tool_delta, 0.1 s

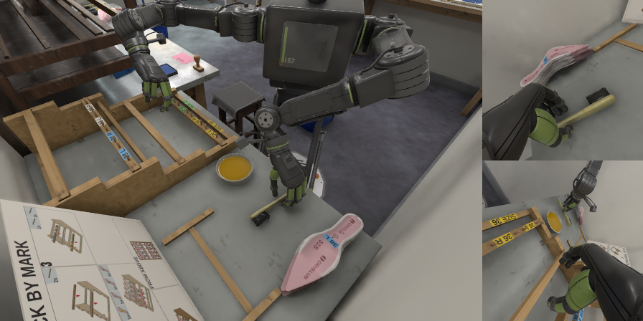R -269 426 624, -21 93 -29, 81 0 -59, 64, tips 15 7 124, 23 86 125, 6 86 126, -10 40 66, -22 39 59. L 104 562 363, -8 99 -15, -60 7 80, 25, tips 15 -27 124, 21 -66 125, 4 -67 125, -12 -68 122, -28 -69 109. Base. Camera 1387, -1 75 67, 100 1 0

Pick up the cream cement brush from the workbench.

R500500500500500500501t500500501i500500501m500500500r500500500l500500500 L500500500500500500501t500500500i500500500l500500500 B500500500
